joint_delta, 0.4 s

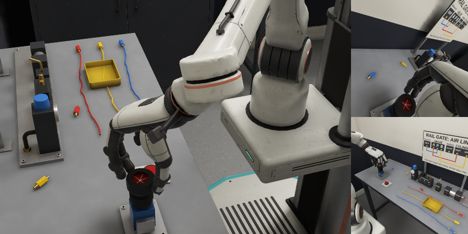R joints -48 17 90 -67 100 81, 522 312 131, 1 2 -100, 56 -83 -1, 59, tips 21 26 177, 34 106 178, 9 106 178, -14 57 93, -30 55 84. Torso joints 361. Camera 677 1017 786, -25 -77 -59, -95 30 0

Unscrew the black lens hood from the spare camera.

R510584384455693531501t500500500i500500500m500500500r500500500l500500500
